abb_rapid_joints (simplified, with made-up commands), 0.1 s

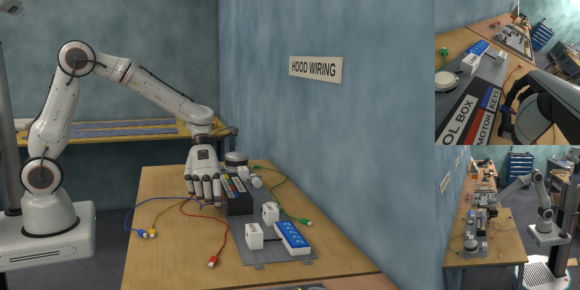R joints 1 15 110 -65 81 106, 555 -154 20, 9 -5 -99, -29 -96 2, 2, tips 25 49 154, 30 82 157, 9 64 89, -14 61 80, -31 60 72. Torso joints 411. Base. Camera 251 -1172 483, 29 93 -24, 95 -30 -2
MoveAbsJ [1.0,15.2,109.7,-64.6,80.6,105.7], v10, fine, tool0;
g_MoveTo 2.3;
Set_thumb [24.9,49.4,153.9];
Set_index [29.9,81.6,156.7];
Set_middle [9.1,64.4,89.0];
Set_ring [-14.3,61.0,79.7];
Set_little [-31.5,59.6,72.5];
Set_torso [411.2];
Set_base [0.0,0.0,0.0];

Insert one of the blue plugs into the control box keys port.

MoveAbsJ [1.1,15.8,109.0,-64.6,80.9,105.2], v30, fine, tool0;
g_MoveTo 0.5;
Set_thumb [28.1,66.5,145.9];
Set_index [29.5,64.2,146.5];
Set_middle [9.1,64.5,88.9];
Set_ring [-14.5,61.3,79.3];
Set_little [-30.9,59.5,72.4];
Set_base [0.0,-0.2,0.0];
